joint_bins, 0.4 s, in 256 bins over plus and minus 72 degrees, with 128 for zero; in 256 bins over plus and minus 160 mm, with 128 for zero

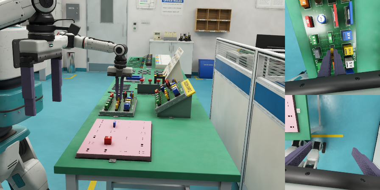R joints 111 66 -81 116 -69 110 -125, 360 -301 1061, 0 0 -100, 0 -100 0, 128. L joints 69 96 -76 99 91 -84 -78, 330 555 869, -3 -1 -100, 99 16 -3, 8. Torso joints 331. Base. Camera 753 -1013 1280, -18 96 -24, 98 19 3

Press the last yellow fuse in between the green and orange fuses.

128 127 128 128 128 128 128 255 124 126 125 126 127 135 127 0 128 128 128 128
